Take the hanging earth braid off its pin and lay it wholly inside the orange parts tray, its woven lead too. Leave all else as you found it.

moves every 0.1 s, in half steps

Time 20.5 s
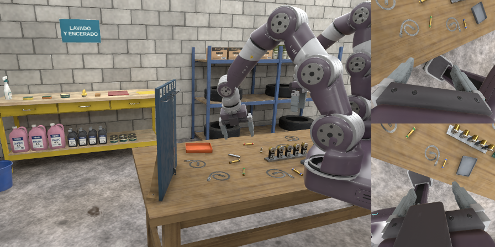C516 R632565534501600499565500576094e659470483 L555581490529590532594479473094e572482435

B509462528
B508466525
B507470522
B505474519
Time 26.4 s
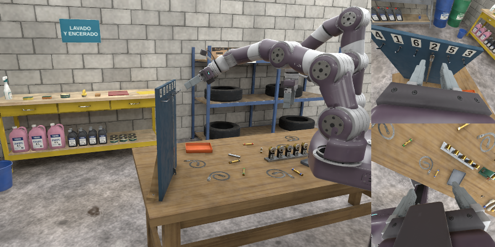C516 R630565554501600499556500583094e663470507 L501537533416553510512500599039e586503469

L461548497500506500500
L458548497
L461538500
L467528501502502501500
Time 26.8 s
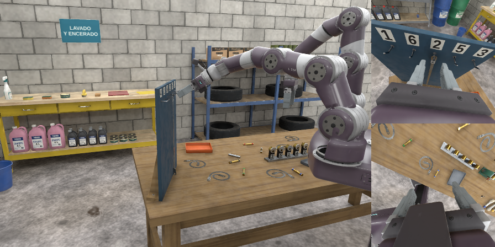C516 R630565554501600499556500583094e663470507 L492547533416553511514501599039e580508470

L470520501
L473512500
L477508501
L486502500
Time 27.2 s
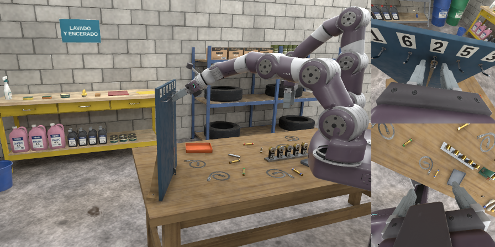C516 R630565554501600499556500583094e663470507 L486551534416553512515500599039e577512472

L494498498
hold
hold
L502498497500500500461
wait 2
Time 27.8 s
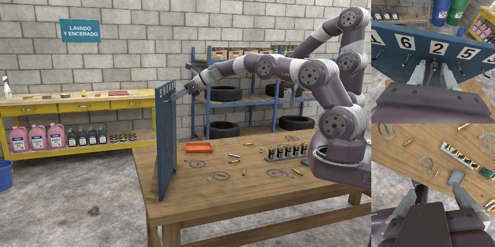C516 R630565554501600499556500583094e663470507 L486551534416553513515500599039e576513472

hold
hold
hold
hold
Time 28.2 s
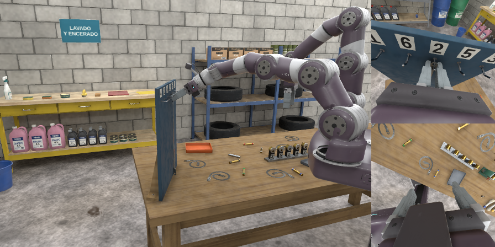C516 R630565554501600499556500583094e663470507 L486551534416553513515500599015e576513472

hold
hold
hold
L504496498
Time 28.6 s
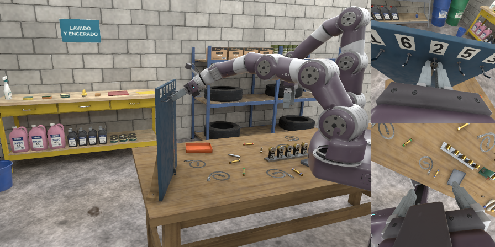C516 R630565554501600499556500583094e663470507 L486551534416553513515500599015e576513472

L510496497
L512494496
L513494495
L513492495
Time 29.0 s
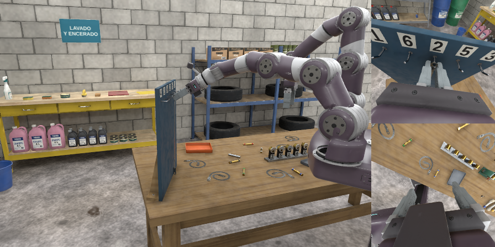C516 R630565554501600499556500583094e663470507 L488550534416553513515500599015e577512472

L513490495
L515486496
L515482496
L518478495
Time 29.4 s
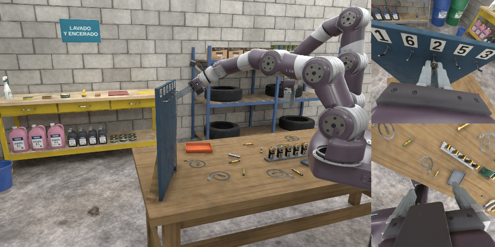C516 R630565554501600499556500583094e663470507 L491548534416553513515500599015e579509471

L522474493
L527468492
L533464491
L537460492
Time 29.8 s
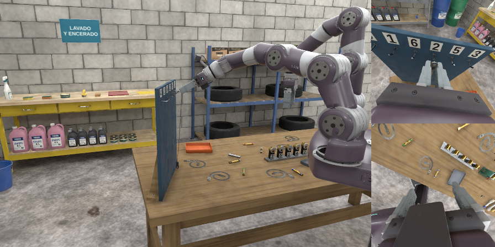C516 R630565554501600499556500583094e663470507 L497541532416553513515500599015e583505468

L536456494
L535454492
L533456494
L533460491
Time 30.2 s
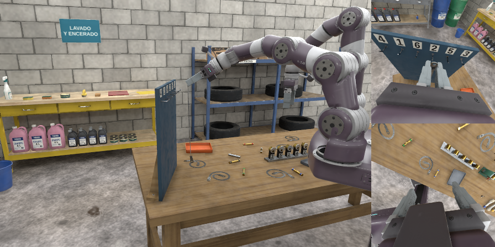C516 R630565554501600499556500583094e663470507 L504532532416553513515500599015e588499466

L533464491
L532468493
L526476494
L522482493
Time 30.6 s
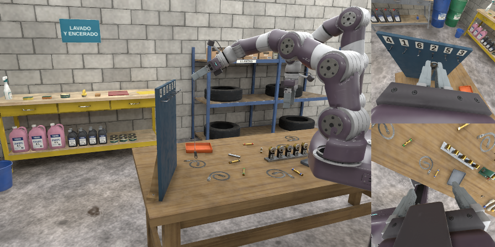C516 R630565554501600499556500583094e663470507 L510526531416553513515500599015e592495463

L518488495
L511494495
hold
hold
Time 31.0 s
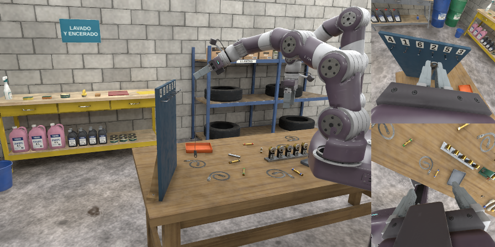C516 R630565554501600499556500583094e663470507 L512526530416553513515500599015e593494462

hold
hold
hold
hold
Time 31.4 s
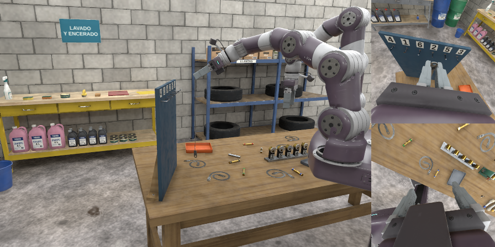C516 R630565554501600499556500583094e663470507 L512526530416553513515500599015e593494462

hold
hold
hold
hold
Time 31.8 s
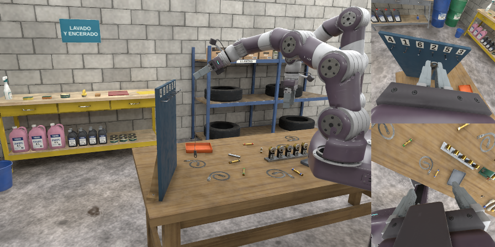C516 R630565554501600499556500583094e663470507 L512526530416553513515500599015e593495462

hold
hold
B501500499
B503502492
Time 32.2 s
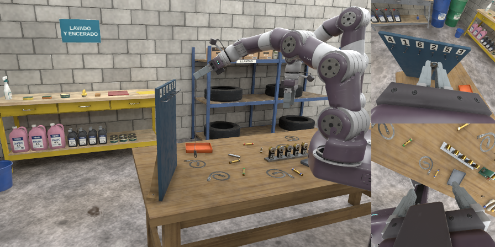C516 R630565554501600499556500583094e663470507 L512526531416553513515500599015e593495463

L501498498 B508506481
B513510468
B518514456
B523517446
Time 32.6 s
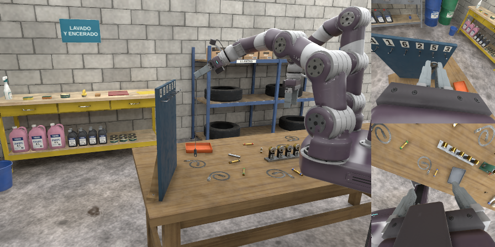C516 R633565555500600499564500576094e661470505 L513525545418553521525500597015e588494467

B527520437
B530522429
B532523424
B533524421
